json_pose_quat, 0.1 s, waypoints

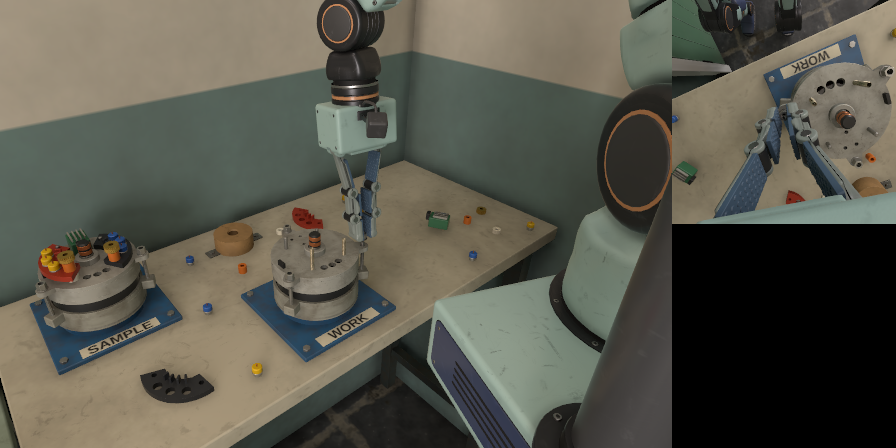R 381 130 136, -14 -3 -99, -25 97 0, 10. Base. Camera -203 349 513, 82 -25 -52, -29 -96 0
{"arm": {"position": [0.381, 0.130, 0.136], "rotation": [0.070, 0.125, -0.990, 0.008], "gripper": 0.010}, "base": [0.000, 0.000, 0.000]}

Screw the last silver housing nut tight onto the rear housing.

{"arm": {"position": [0.381, 0.130, 0.130], "rotation": [0.070, 0.121, -0.990, 0.010], "gripper": 0.000}}
